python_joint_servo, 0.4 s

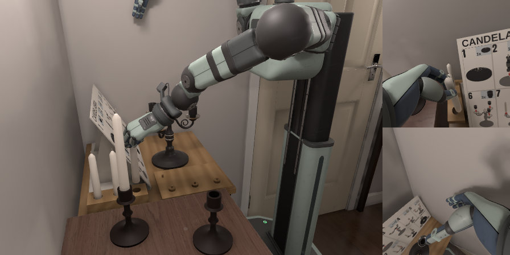R joints 170 -1 14 95 38 -50 67, 516 -204 539, 32 33 -89, 20 -94 -28, 81, tips 13 -10 103, 18 89 104, 3 90 105, -11 90 102. L joints 98 52 56 113 22 40 -7, 555 182 195, 29 -51 -81, -87 -49 0, 11, tips 13 -26 105, 21 -50 106, 5 -50 106, -8 -34 49. Torso joints 806. Base. Camera 515 884 515, -16 -91 -38, -98 18 -1
right.servo_j([2.973, -0.022, 0.246, 1.663, 0.664, -0.872, 1.178])
right.gripper.move(0.081)
right.move_thumb(0.013, -0.010, 0.103)
right.move_index(0.018, 0.089, 0.104)
right.move_middle(0.003, 0.090, 0.105)
right.move_ring(-0.011, 0.090, 0.102)
left.servo_j([1.713, 0.904, 0.975, 1.967, 0.384, 0.702, -0.125])
left.gripper.move(0.011)
left.move_thumb(0.013, -0.026, 0.105)
left.move_index(0.021, -0.050, 0.106)
left.move_middle(0.005, -0.050, 0.106)
left.move_ring(-0.008, -0.034, 0.049)
torso.move(0.806)
base.move(0.000, 0.000, 0.000)

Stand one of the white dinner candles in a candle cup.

right.servo_j([2.973, -0.023, 0.245, 1.662, 0.665, -0.873, 1.177])
left.servo_j([1.892, 0.786, 1.079, 2.078, 0.715, 0.646, 0.149])
left.gripper.move(0.000)
left.move_thumb(0.015, -0.045, 0.098)
left.move_index(0.018, -0.042, 0.102)
left.move_middle(0.004, -0.040, 0.101)
left.move_ring(-0.008, -0.034, 0.048)
